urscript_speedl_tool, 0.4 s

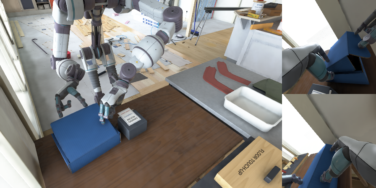R -333 600 635, 57 41 -71, -78 1 -62, 72, tips 22 -5 153, 21 121 155, 8 55 93. L -152 620 595, -14 94 -30, 39 33 86, 27, tips 21 -25 153, 22 -91 155, 9 -54 93. Base. Camera 736, 2 61 79, 100 -3 0

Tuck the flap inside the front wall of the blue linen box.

speedl(in_tool([0.000, 0.000, 0.000, 0.00, 0.00, 0.00]), a=5) # right
rq_move(100) # right
set_thumb([0.000, 0.000, 0.000]) # right
set_index([0.000, 0.000, 0.000]) # right
set_middle([0.000, 0.000, 0.000]) # right
speedl(in_tool([-0.022, -0.006, 0.012, -0.05, -0.02, -0.03]), a=5) # left
rq_move(197) # left
set_thumb([0.000, 0.000, 0.000]) # left
set_index([0.000, 0.000, 0.000]) # left
set_middle([0.000, 0.000, 0.000]) # left
set_base([0.000, 0.000, 0.000])
